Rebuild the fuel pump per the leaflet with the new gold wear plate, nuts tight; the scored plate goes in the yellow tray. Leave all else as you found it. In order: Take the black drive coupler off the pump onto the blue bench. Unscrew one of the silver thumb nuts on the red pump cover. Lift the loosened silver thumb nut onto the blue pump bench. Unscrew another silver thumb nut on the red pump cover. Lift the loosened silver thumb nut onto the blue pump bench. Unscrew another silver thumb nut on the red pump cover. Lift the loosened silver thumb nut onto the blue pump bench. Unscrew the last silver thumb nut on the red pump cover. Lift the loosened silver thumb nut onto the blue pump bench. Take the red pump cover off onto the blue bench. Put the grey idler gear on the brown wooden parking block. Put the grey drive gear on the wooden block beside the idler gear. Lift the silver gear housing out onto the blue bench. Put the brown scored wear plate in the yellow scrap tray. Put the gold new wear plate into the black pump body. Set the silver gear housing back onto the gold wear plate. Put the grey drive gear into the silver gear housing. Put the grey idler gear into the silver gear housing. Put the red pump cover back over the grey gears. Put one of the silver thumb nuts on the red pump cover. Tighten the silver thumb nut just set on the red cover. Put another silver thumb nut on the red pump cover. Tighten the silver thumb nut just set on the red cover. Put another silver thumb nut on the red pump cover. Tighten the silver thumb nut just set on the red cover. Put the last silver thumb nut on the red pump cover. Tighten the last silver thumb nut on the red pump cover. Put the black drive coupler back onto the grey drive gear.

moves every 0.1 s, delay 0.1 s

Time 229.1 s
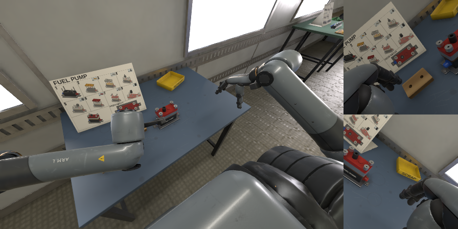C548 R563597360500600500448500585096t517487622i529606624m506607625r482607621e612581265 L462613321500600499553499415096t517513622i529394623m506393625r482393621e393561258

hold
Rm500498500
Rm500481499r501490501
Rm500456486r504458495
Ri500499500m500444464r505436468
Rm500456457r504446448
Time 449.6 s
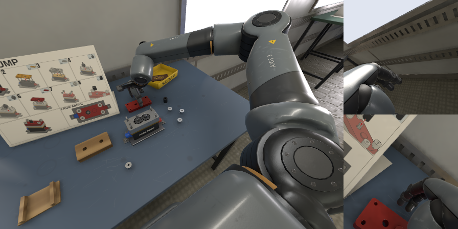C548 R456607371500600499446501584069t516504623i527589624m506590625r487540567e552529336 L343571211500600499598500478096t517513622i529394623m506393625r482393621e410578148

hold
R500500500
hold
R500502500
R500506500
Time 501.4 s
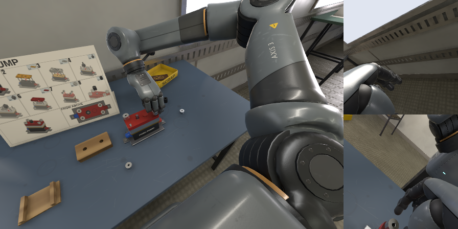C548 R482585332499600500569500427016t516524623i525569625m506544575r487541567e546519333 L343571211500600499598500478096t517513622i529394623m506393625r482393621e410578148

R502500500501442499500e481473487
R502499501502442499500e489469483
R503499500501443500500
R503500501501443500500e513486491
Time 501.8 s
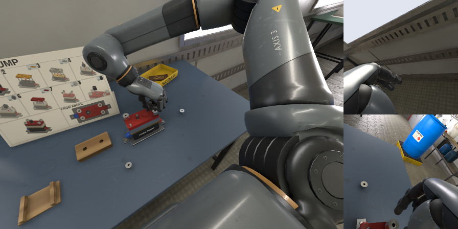C548 R483585332499600499600501505016t516524623i525569625m506544575r487541567e539510329 L343571211500600499598499478096t517513622i529394623m506393625r482393621e410578148

R503500503501442500500
R502499502501442500500e530492491
R501499502500443500500
R500499501500443501500
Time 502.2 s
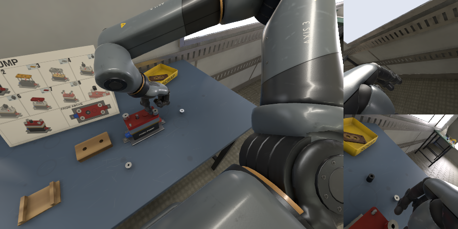C548 R484585333500600499561501579016t516524623i525569625m506544575r487541567e548505325 L343571211500600499598499478096t517513622i529394623m506393625r482393621e410578148

R500500502500444501500
R500501502500444501500
R500502502500444500500
R500502501500445501500
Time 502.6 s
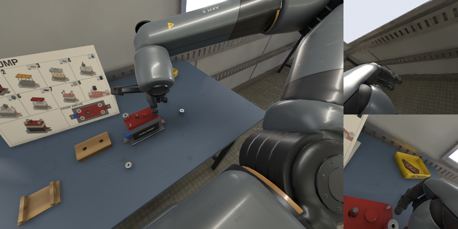C548 R483585334501600499481501598016t516524623i525569625m506544575r487541567e571511321 L343571211500600499598499478096t517513622i529394623m506393625r482393621e409578148

R499506501500449501500
R499510501499455501500t501501500i500499500
R499508501499471501500t501504500i500496500
R499503502
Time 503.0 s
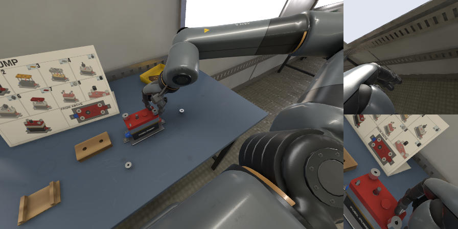C548 R483588334502600500421501562016t517524623i525568625m506544575r487541567e588522314 L343571211500600499598500478096t517513622i529394623m506393625r482393621e409578148

Rt500504500i500495500
Rt500503500i500496500
Rt500503500
Ri499496499
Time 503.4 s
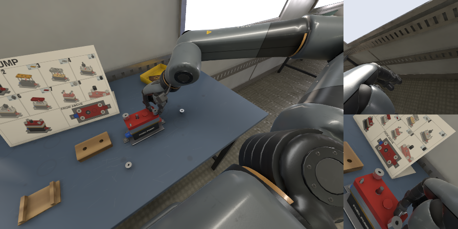C548 R483588334501600500419501559009t517528623i525563625m506544575r487541567e590523313 L343571211500600499598500478096t517513622i529394623m506393625r482393621e409578148

R501501499500514500500t501513496i499487495m500500497r500500497
R501501499500532500500t502522493i498479491e484485509
R501500499500544500500t503523492i498477490m500500497r500500497
R501499499500550500500t504523492i498476490m500500497r500500497
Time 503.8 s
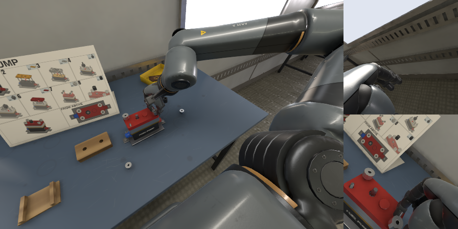C548 R483588334500600499440501580005t515531623i525561624m506544572r487541564e587521314 L343571211500600499598500478096t517513622i529394623m506393625r482393621e409578148

R501500499501554499500m500500497r500500497
R501499499501556499500t506523492m500500497e437474521
R501499499501557499500t507522493i498479491m500500497r500500497
R501500498500557499500t507519494i498483493m500500497
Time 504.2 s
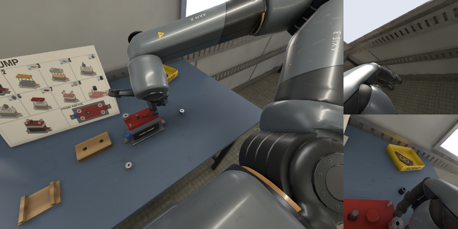C548 R484588333499600499516501599005t513530623i525560624m506544569r487541561e566511323 L343571211500600499598500478096t517513622i529394623m506393625r482393621e410578148

R500500498500558499500t507515496i499486495m500500497r500501497e449497510
R499500498500558499500t507512497i499489496m500500497r500501497
R499500499500556499500t506510498i499492497m500500497e469506506
R499500499500556500500t505508498i499493497m500501498r500501498e477501501
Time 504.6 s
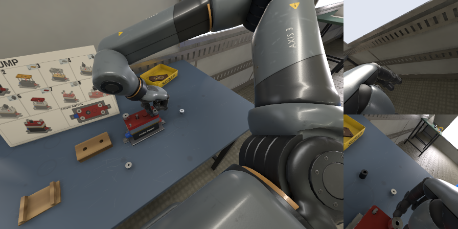C548 R484588332500600500586500552006t515530623i525561625m506544565r487542558e544509328 L343571211500600499598500478096t517513622i529394623m506393625r482393621e410578148

R498500500500557500500t504507498i499494498r500501499
R498500501500557500500t503508498i499493498e495508505
R498500502500557501500t503513497i499487496
R498500502500557501500t504518495i499482493
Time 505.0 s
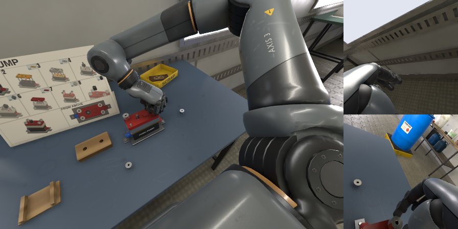C548 R483588332501600500595500470007t517530623i525562625m506545563r486543556e537511330 L343571211500600499598500478096t517513622i529394623m506393625r482393621e410578148

R499500502500557501500
R499500503500557501500
R500500503500558501500t504515496i499484494
R500500503500558501500t504513496i499486495
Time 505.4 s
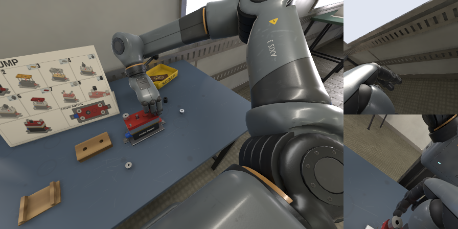C548 R482588332501600500540500408006t516531623i525561625m506545563r486543556e545516332 L343571211500600499598499478096t517513622i529394623m506393625r482393621e410578148

R500500503500557501500t504512497i499487496e545502490
R500500503501557501500t504511497i499488496
R501500503501558501500t504510497i499489496
R501500502501558501500t504508498i499490497
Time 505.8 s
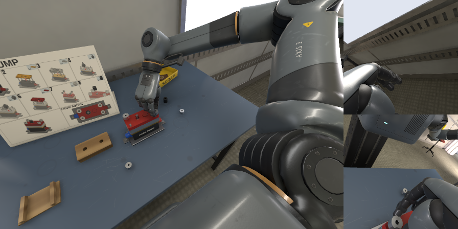C548 R482588333502600500458501409007t516530623i525562625m506545563r486543556e563517328 L343571211500600499598499478096t517513622i529394623m506393625r482393621e410578148

R502500502501555502500e548512476
R502500502501548502500t503509498
R501500501500534502500t501504499i499495498
R500500500500515501500t499500500i500500499
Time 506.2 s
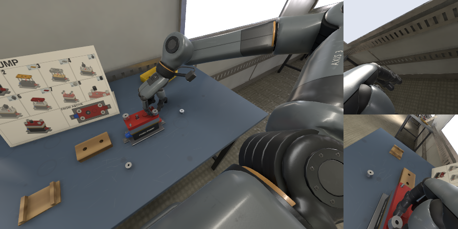C548 R482589334501600499407501464007t517530623i525562625m506545563r486543556e582521319 L343571211500600499598500478096t517513622i529394623m506393625r482393621e409578148

R500500500501504501500t500499500i500501500
Rt500499500i500502500
Rt501498500i500502500
R500500500500500500500t500497500i500503500
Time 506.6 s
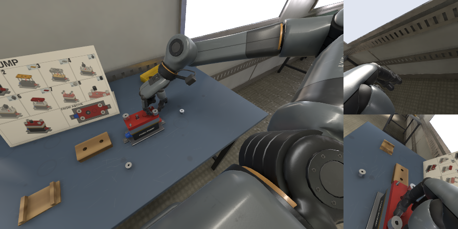C548 R482588334500600500404500471010t516528623i525564625m506545563r486543556e585522317 L343571211500600499598500478096t517513622i529394623m506393625r482393621e410578148

Rt501495500i501505500m500499505r500499504
Rt500497500m500498507r500498506
Rm500498507r500497507
R500496500500487500500m500500506r500499506
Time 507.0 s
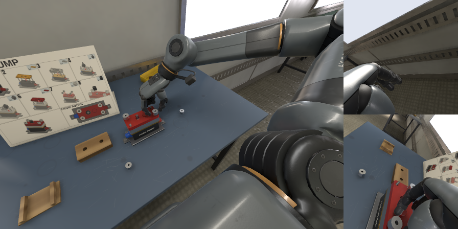C548 R482589334501600500404500471016t517524624i525568625m506543569r487541561e585522317 L343571211500600499598500478096t517513622i529394623m506393625r482393621e410578148

R500491499500470500500m500501505r500500505
R499491499500455500500
R498494499500447500500
R498497499500444500500
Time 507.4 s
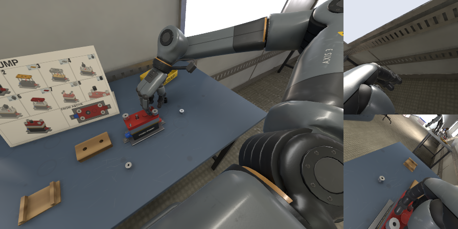C548 R482586334501600500430501428016t516524624i526569625m506544574r487540566e578521322 L343571211500600499598500478096t517513622i529394623m506393625r482393621e410578148

R499499498500443500500
R500500498500442500500e452497516
R501500498500443499500
R501500498501443499500
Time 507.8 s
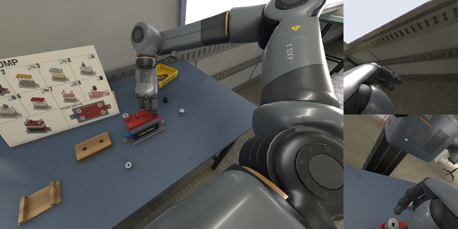C548 R482585333499600500508500400016t516524624i526569625m506544575r487540567e558520331 L343571211500600499598500478096t517513622i529394623m506393625r482393621e410578148

R501500498501443499500
R502500499501443499500e470492500
R502499500501442500500
R502499500501442500500e482478490
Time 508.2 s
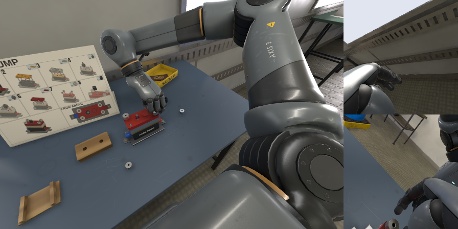C548 R482585332499600500581501441016t516524624i526569625m506544575r487540567e544518333 L343571211500600499598500478096t517513622i529394623m506393625r482393621e410578148

R502500500501443499500e487469483
R502499500501442499500
R502500501501443500500e510483490
R503500502501443501500
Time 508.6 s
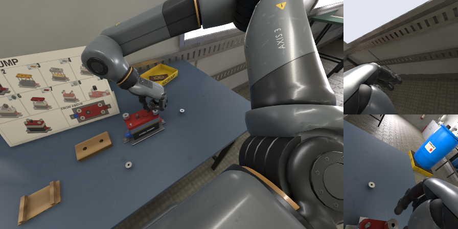C548 R483585332500600499598500522016t516524624i526569625m506544575r487541567e539509328 L343571211500600499598499478096t517513622i529394623m506393625r482393621e410578148

R503500502501442501500
R501500502500442500500e538496491
R500499502500444500500
R500499501500444500500
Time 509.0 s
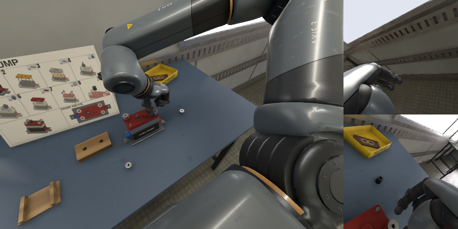C548 R484585333500600499547501588016t516524624i526569625m506544575r487541567e551505325 L343571211500600499598499478096t517513622i529394623m506393625r482393621e410578148

R500500502500443501500
R500501502500444501500
R500502501500445501500
R499505501500448501500
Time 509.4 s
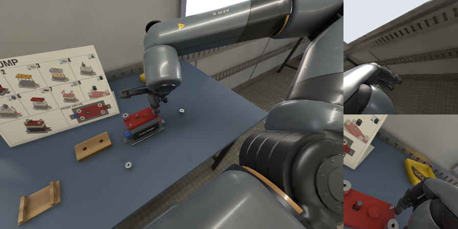C548 R483585334501600499465501594016t516524624i526569625m506544575r487541567e576513319 L343571211500600499598500478096t517513622i529394623m506393625r482393621e409578148

R498510501499453501500t500501500
R499509501499468501500t500505500i499496500
R500504502499486502500
Rt500505500i499495500
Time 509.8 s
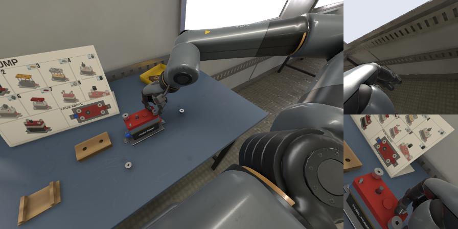C548 R483588334501600500419501559013t516526624i525567625m506544575r487541567e589523313 L343571211500600499598500478096t517513622i529394623m506393625r482393621e409578148

Rt500504500i499495500
R500500500500501500500t501503499i500497499
Rt501511497i499490497m500500498r500500498
R500500500500511500500t502520493i498482492m500500497r500500497
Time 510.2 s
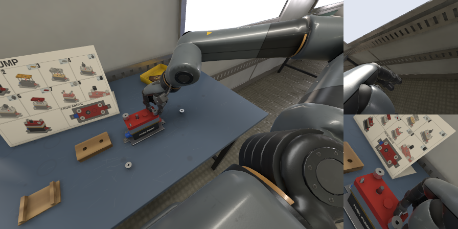C548 R483588334500600499419501558008t516529623i525563625m506544575r487541567e590523313 L343571211500600499598500478096t517513622i529394623m506393625r482393621e409578148

R501500499500528500500t503524492i498479491
R501500499500542500500t504524491i498477490m500500497r500500497e473478514
R501500500500549499500m500500497r500500497
R501499500501553499500m500500497
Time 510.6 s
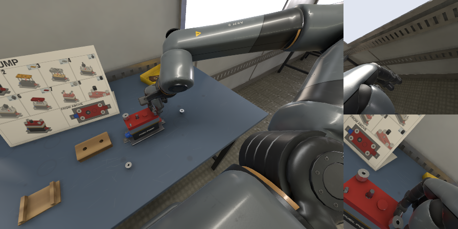C548 R483589334500600499452501588004t514532623i525561624m506544571r487541563e584519316 L343571211500600499598500478096t517513622i529394623m506393625r482393621e409578148

R501499500501556499500m500500497r500500497
R501500499500557500500t507522492i498479491m500500497
R501500499500558500500i498481492m500500497r500500497e441488513
R500499499500557499500t507521493i498483493m500500497r500501497
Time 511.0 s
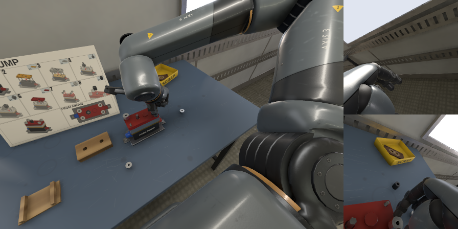C548 R484589333499600499533501594005t513531623i525560624m506544567r487541560e561510325 L343571211500600499598500478096t517513622i529394623m506393625r482393621e410578148

R500499499500557499500t508520494i499484494m500500497
R499500499500558499500t508518494i499485494
R499500499499558500500t507517495m500501498r500501499e474503503
R499500500499557500500t506516495i499487495e483500500
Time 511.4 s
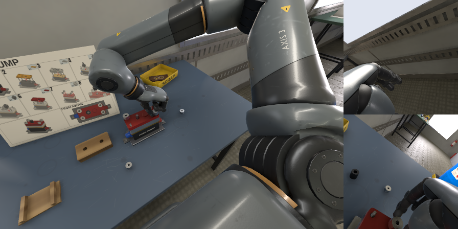C548 R483589332500600500593500537005t515531623i525561624m506544564r487542557e542510329 L343571211500600499598500478096t517513622i529394623m506393625r482393621e410578148

R498499501500557500500
R498500501500558500500r500501500e502511506
R499500502499558501500t506517495i499485494
R499499502500557502500t506519494i498483493
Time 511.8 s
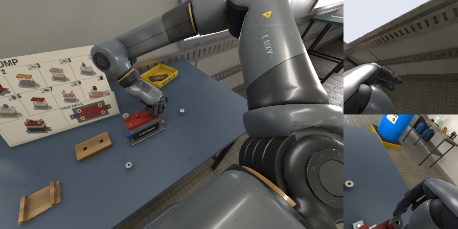C548 R483589332501600501589499455006t515531623i525561624m506545563r486543556e538512330 L343571211500600499598500478096t517513622i529394623m506393625r482393621e410578148

R499500502500558501500t507520494i499482493
R499500503499558501500
R499500503499558502500
R500499503500558502500
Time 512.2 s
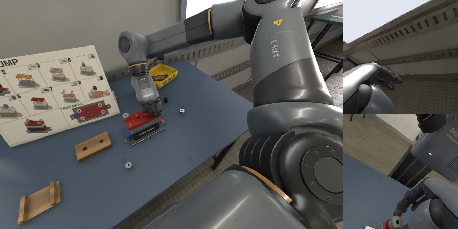C548 R482589333501600501525500403006t515531623i525562624m506545563r486543557e548517332 L343571211500600499598499478096t517513622i529394623m506393625r482393621e410578148

R501500503500559501500t506517494i499483493e548501486
R501500503500558501500
R501500503500559501500t506516495i499485494
R501500502500556502500i499484494e550513477
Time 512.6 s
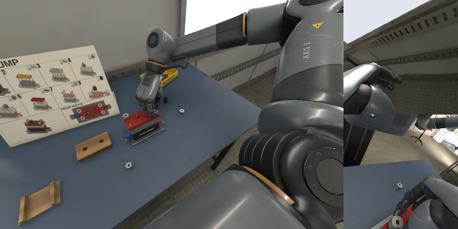C548 R482589334502600500443502418006t515531623i525562624m506545563r486543557e567518327 L343571211500600499598499478096t517513622i529394623m506393625r482393621e410578148

R502500502500550502500t506518494i498482493
R501499502500538502500t503510497i499490496
R500499501500520501500t500501500i500499500
Rt500499500i500501500
